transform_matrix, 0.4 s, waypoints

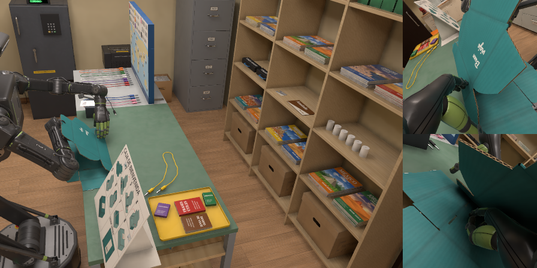R 352 40 855, 8 3 -100, 97 23 8, 0, tips 33 78 95, 29 110 122, 6 40 64, -10 37 59, -22 37 54. L 441 136 904, -18 5 -98, -8 99 6, 96, tips 15 12 123, 19 -108 123, 4 -106 125, -12 -107 122, -28 -103 103. Base. Camera 380 -1536 1899, 33 79 -52, 94 -34 7
right matrix: -0.228 0.971 0.076 0.352 0.974 0.226 0.028 0.040 0.010 0.080 -0.997 0.855; gripper: 0.000; thumb: 0.033 0.078 0.095; index: 0.029 0.110 0.122; middle: 0.006 0.040 0.064; ring: -0.010 0.037 0.059; little: -0.022 0.037 0.054
left matrix: -0.980 -0.085 -0.180 0.441 -0.095 0.994 0.049 0.136 0.174 0.065 -0.983 0.904; gripper: 0.096; thumb: 0.015 0.012 0.123; index: 0.019 -0.108 0.123; middle: 0.004 -0.106 0.125; ring: -0.012 -0.107 0.122; little: -0.028 -0.103 0.103
base: 0.000 0.000 0.000

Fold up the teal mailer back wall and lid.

right matrix: -0.233 0.964 -0.126 0.352 0.972 0.230 -0.035 0.038 -0.005 -0.131 -0.991 0.858; index: 0.029 0.101 0.125
left matrix: -0.980 -0.066 -0.189 0.434 -0.079 0.995 0.062 0.136 0.184 0.076 -0.980 0.896; index: 0.025 -0.103 0.125; middle: 0.004 -0.107 0.125; little: -0.028 -0.104 0.102
